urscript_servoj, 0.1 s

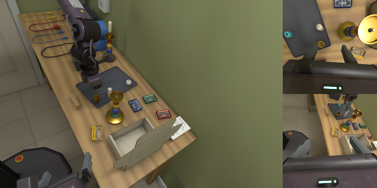R joints -14 46 3 105 -76 10 162, 354 -192 211, 10 82 -57, 91 16 38, 110. L joints 69 40 -102 99 -60 -33 -28, 461 157 134, 25 4 -97, 15 -99 0, 66. Torso joints 931. Base. Camera 434 -366 713, 27 61 -74, 96 -22 17
servoj([-0.2505, 0.8099, 0.0509, 1.8294, -1.3241, 0.1764, 2.8301]) # right
rq_move(0) # right
servoj([1.2000, 0.6949, -1.7784, 1.7307, -1.0390, -0.5846, -0.4844]) # left
rq_move(102) # left
set_torso([0.931])
set_base([0.000, 0.000, 0.0000])

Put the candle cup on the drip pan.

servoj([1.1856, 0.6786, -1.7750, 1.6549, -1.0682, -0.5007, -0.4026]) # left
set_base([0.000, 0.000, -0.0001])
